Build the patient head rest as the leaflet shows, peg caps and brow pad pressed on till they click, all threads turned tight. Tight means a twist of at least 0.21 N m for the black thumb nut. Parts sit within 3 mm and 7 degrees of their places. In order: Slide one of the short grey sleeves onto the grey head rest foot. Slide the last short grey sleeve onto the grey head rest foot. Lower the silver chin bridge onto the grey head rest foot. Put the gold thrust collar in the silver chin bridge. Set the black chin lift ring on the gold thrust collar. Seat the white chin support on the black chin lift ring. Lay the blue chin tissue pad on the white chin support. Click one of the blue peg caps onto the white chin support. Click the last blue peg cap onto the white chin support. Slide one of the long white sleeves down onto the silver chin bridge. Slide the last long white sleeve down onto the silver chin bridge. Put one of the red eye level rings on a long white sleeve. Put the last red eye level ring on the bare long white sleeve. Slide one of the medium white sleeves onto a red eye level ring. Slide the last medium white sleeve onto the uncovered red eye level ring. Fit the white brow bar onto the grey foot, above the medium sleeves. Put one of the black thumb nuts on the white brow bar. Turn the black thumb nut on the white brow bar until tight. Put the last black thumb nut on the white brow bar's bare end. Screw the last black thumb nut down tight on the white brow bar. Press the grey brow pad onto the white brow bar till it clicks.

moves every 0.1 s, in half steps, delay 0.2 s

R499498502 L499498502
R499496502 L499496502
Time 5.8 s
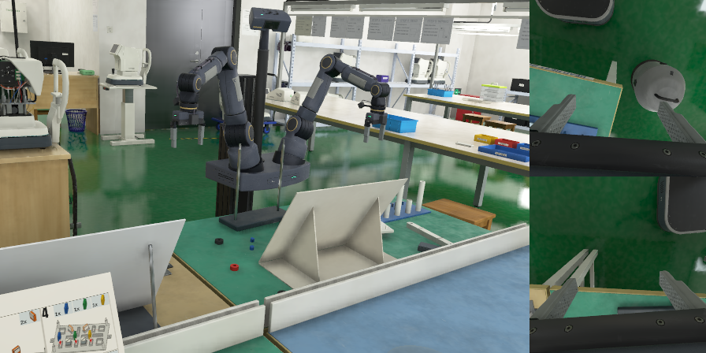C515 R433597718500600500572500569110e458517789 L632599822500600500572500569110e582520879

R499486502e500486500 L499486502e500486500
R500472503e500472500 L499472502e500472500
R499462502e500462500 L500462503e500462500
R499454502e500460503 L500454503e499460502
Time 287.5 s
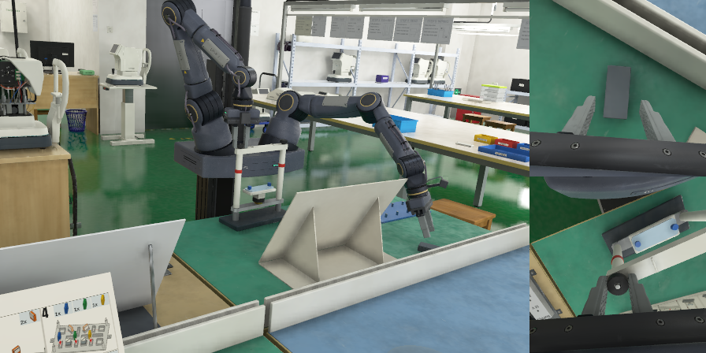C515 R484584668500600500597500525027e426478691 L645639640535592480451500413059e601548716

R498498499498592499500
R497498500498560499500
R499498502500522500500
hold
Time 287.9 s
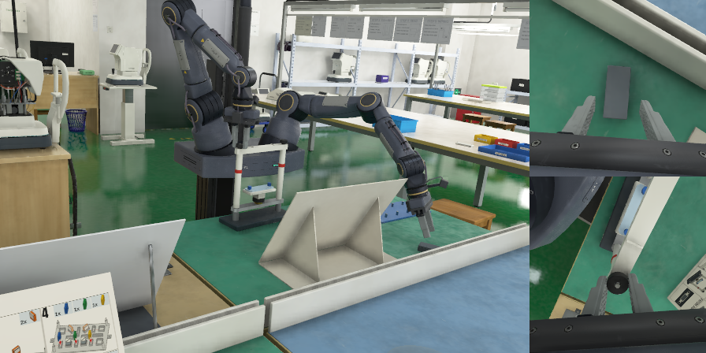C515 R484584668500600500591500459027e426478692 L645639640535592480451500413059e601548716

hold
R499498502500538500500
R499498502500572500500
R500498503500552500500
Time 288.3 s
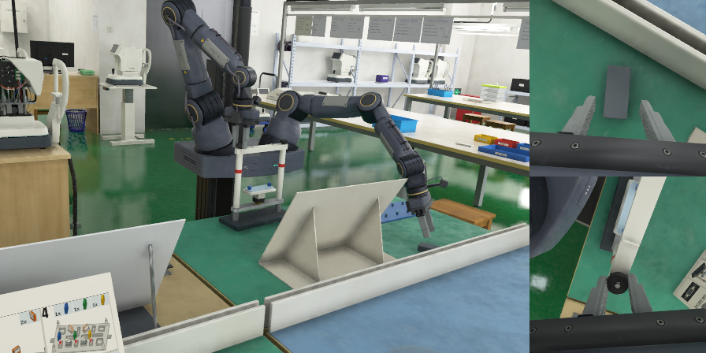C515 R484584668500600500588500452026e425478692 L645639640535592480451500413059e601548716

R500498503500522500500
hold
hold
R499500502498504499515 L503508500
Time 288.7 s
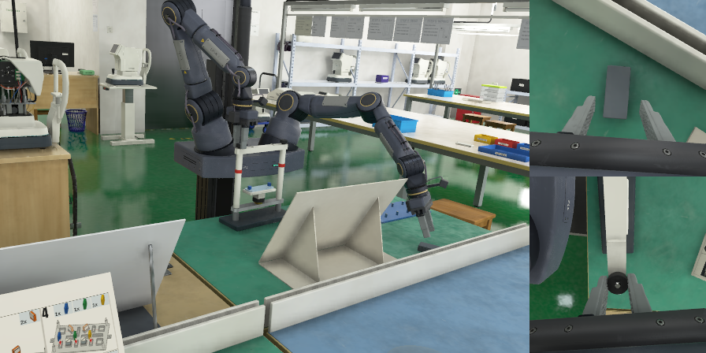C515 R484584668500600500570500428025e426478692 L645639640535592480451500413059e601548716

L510520498
L515536494
R499500502500502500500 L516542493
L513538493
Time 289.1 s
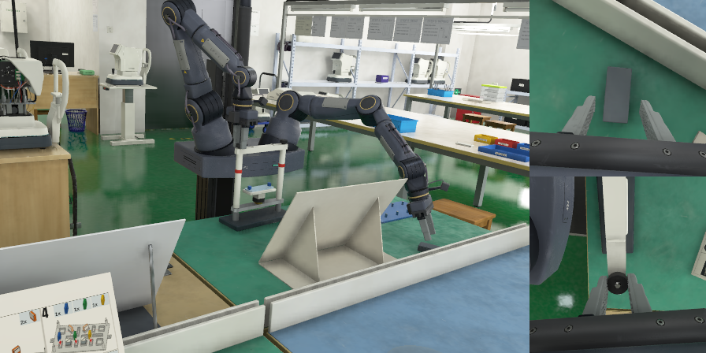C515 R484584668500600500569500428025e426478692 L647643639535592480451500413059e601551715

R499498502 L512528494
L507518498
L504510498
hold
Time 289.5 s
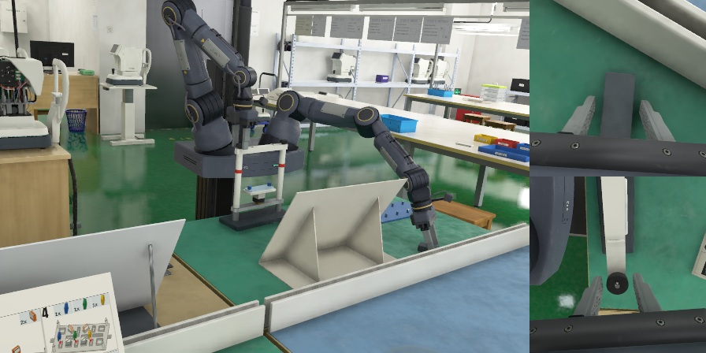C515 R484584668500600500569500427040e426478692 L650651637535592480451500413059e599561712

hold
hold
L499498502500500497460
L499498502498500499460
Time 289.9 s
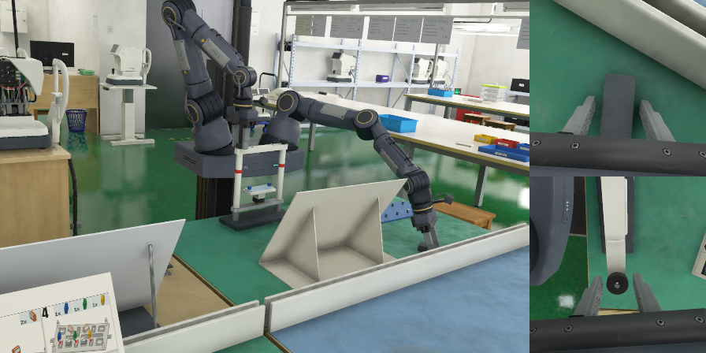C515 R484584668500600500569500427040e426478692 L650652637535592480451500413059e598563711

L499498502500500500460
hold
L497498500500502500460
L496498502500500500460
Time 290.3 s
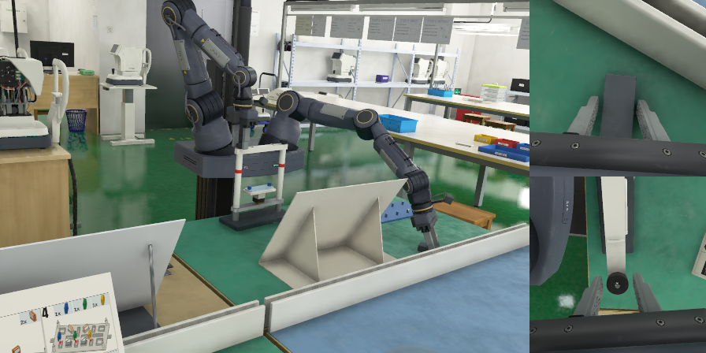C515 R484584668500600500569500427040e426478692 L651652637536591480451500413044e598563712

L497498503500500500500
hold
hold
hold
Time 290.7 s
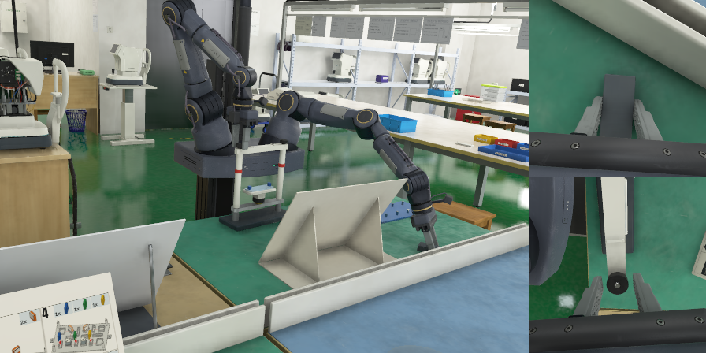C515 R484584668500600500569500427040e426478692 L650652637536591480451500413040e598563712

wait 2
R499484502 L499482502
R497470500 L496464502
R488468493 L481440508500496500500
R476478478 L462428515500492500500
R457500457 L437434526500488500500
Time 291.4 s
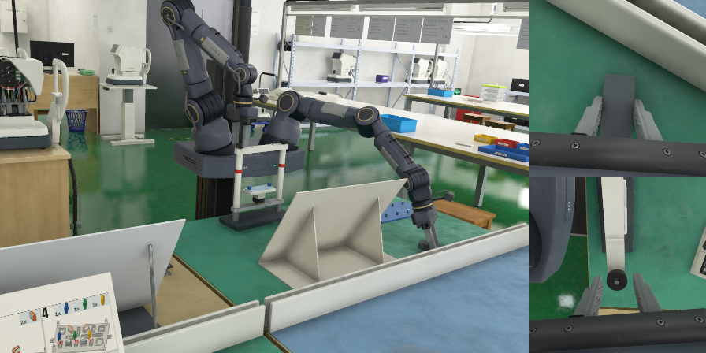C515 R484581668500600500569500427040e424479694 L650648637536591480451500413040e599559712

R443524443 L417452536500484500500e493410515
R435538434 L406460540502480501500
R436544433 L405462541502480501500
R443542441 L404464538502480501500
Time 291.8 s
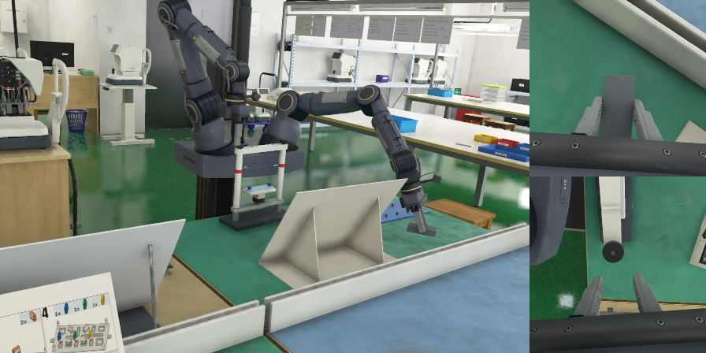C515 R476581659500600500569500427040e421479696 L638635642538591482458500409040e599539716

R449536451 L403462540500478500500
R464524465 L402460539500478500500
R478514480 L403458537502478501500
R489506491 L403458537502476501500e466454501
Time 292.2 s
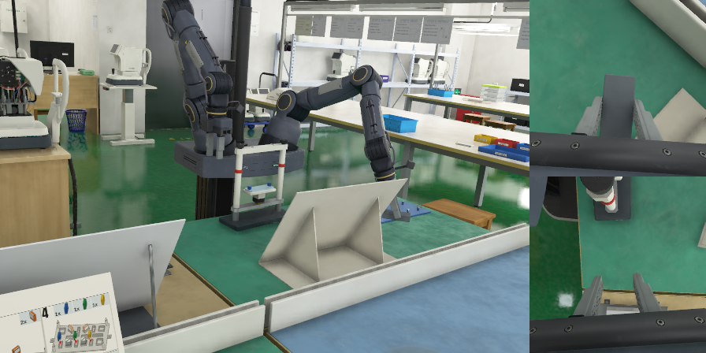C515 R463590646500600501569500427040e425479691 L617627650540591488473500404040e592522717

L404456535502476501500
L408454534502476501500
L407452532500476500500
L404450533500476500500
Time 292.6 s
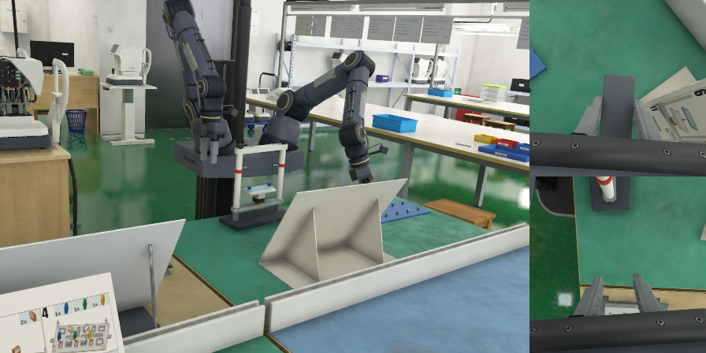C515 R460592643500600500569500427040e426479689 L597618658541591495489500401040e584511717

L406450530502476501500
L408448528502474501500
L408444528500472500500
L409444526500474500500
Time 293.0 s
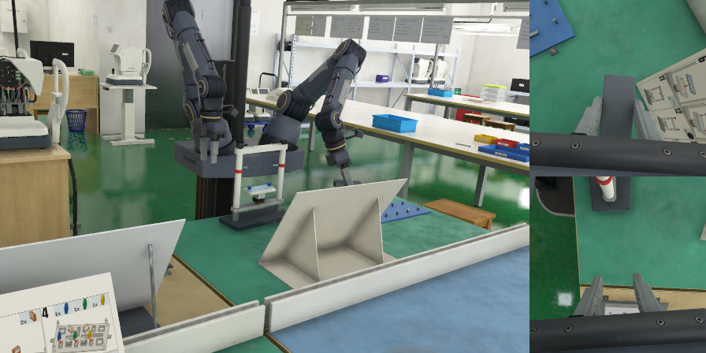C515 R460592643500600500569500427040e426479689 L577608665541591503507500400040e575502718

L409442526502474501500
L409442524502472501500
L410442522500472500500
L407442522500472500500
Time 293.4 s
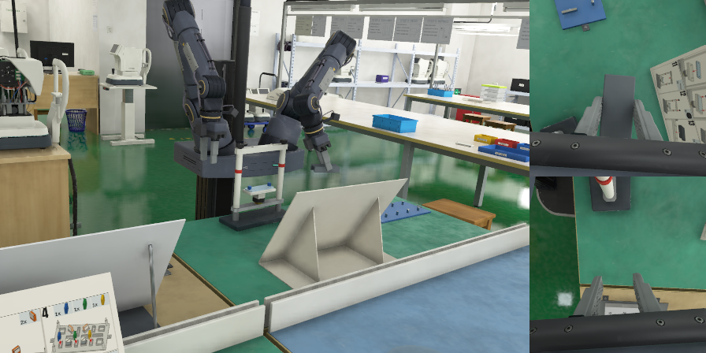C515 R460592643500600500569500427040e426479689 L557595671540591511527499404040e565495719

L407446525502474501500e466488498
L403450527502474501500e465492495
L402456529500474500500
L401466530500478500500
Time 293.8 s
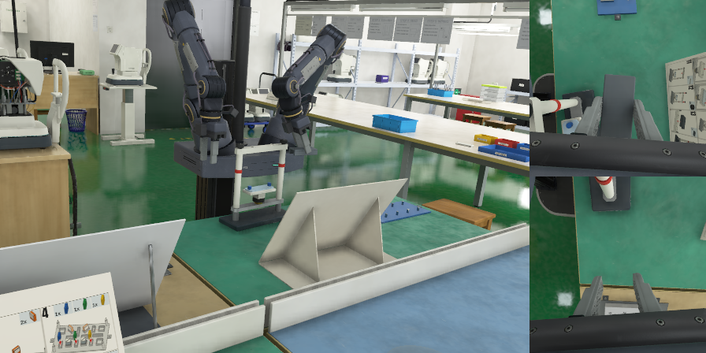C515 R460592643500600500569500427040e426479689 L537583676537591519546500411040e557491719

L404476530502482501500
L412490526502486501500
L427502523499490502500
L453508516499494502500
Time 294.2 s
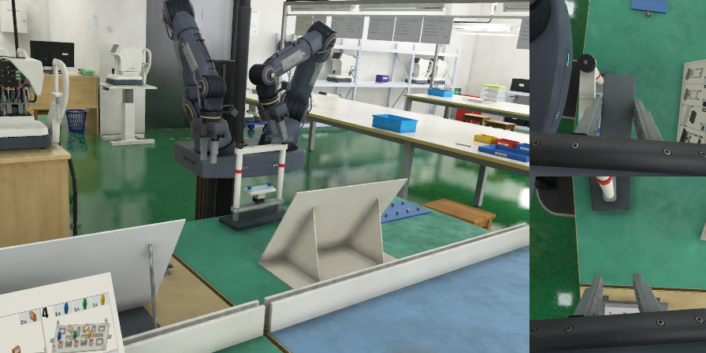C515 R460592643500600500569500427040e426479689 L516575682533591525561500420040e547490717

L471508513
hold
hold
hold
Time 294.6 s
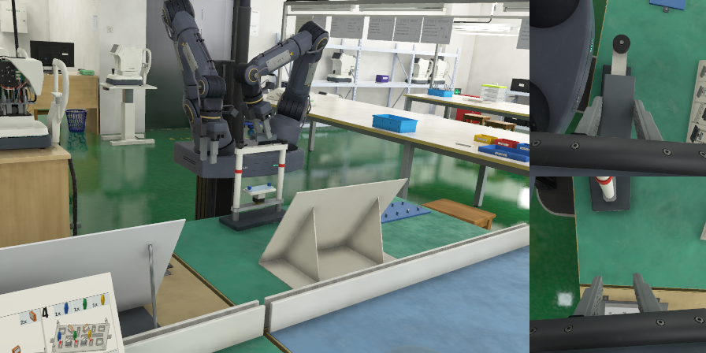C515 R460592643500600500569500427040e426479689 L504577685531591526565500424040e541490715

L499500504
hold
R502498504
hold
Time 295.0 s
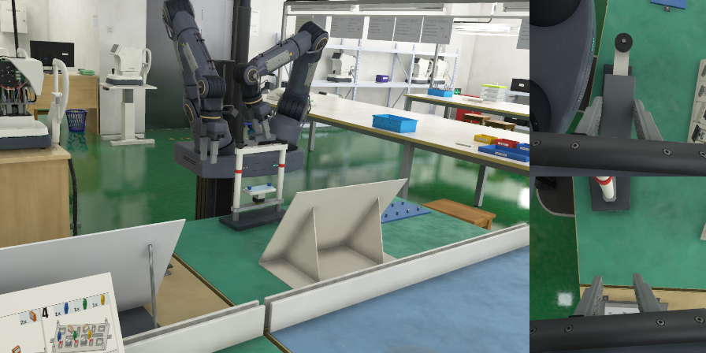C515 R460592643500600500569500427040e426479689 L503577685531591526565500424040e540490715

R503498503
hold
hold
L503506503
